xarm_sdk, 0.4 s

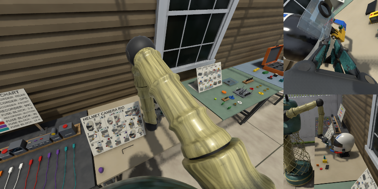R 704 -337 978, 72 -62 -33, -49 -11 -87, 14. Base. Head -15 40. Camera 132 -22 1683, 74 -20 -64, -26 -97 0
arm.set_servo_cartesian([704.2, -337.3, 978.0, -110.6, -22.3, -122.6])
arm.set_gripper_position(106)
base.move(0.0, 0.0, 0.0)
head.move(-14.8, 40.1)

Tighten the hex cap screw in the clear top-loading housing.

arm.set_servo_cartesian([701.4, -339.2, 976.3, -142.9, -41.3, -105.8])
